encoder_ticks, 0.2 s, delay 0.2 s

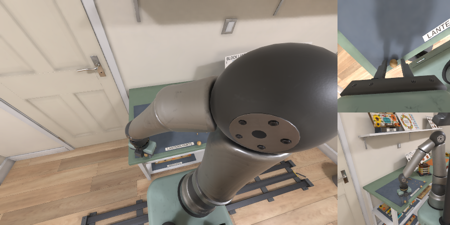R joints 70 1 114 143 -2 37 76, 244 195 23, 0 -1 -100, -50 -86 1, 39. Torso joints 379. Base. Camera 8 133 588, 64 -15 -75, -22 -98 0
2840,2058,3345,3677,2027,2473,2913,39,379,0,0,2048

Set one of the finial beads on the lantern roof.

2840,2056,3345,3676,2031,2473,2909,0,379,0,0,2048
